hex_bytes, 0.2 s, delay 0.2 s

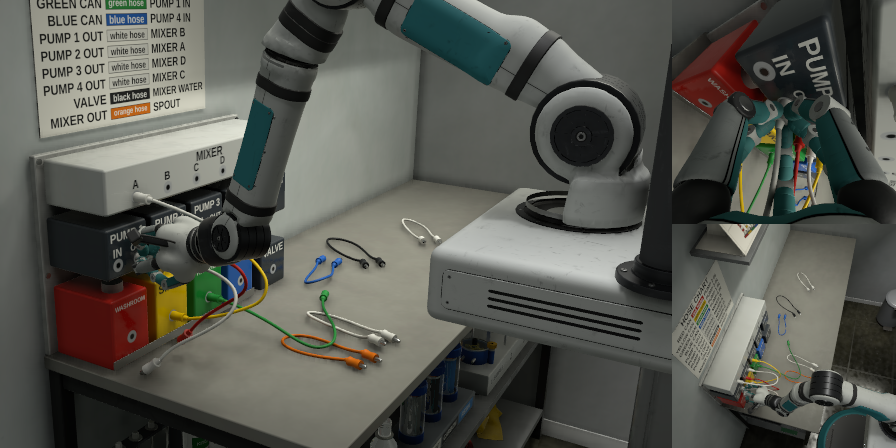R -299 445 1245, -68 37 63, 59 -23 78, 13, tips 0 -15 145, 12 -4 144, 7 10 144, -9 14 146, -17 -6 146. Base. Camera 641, 1 29 96, 100 -3 0

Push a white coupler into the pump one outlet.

8018027F9800800800B3E8008008008008008008008008008018087F97E97F1808800800800
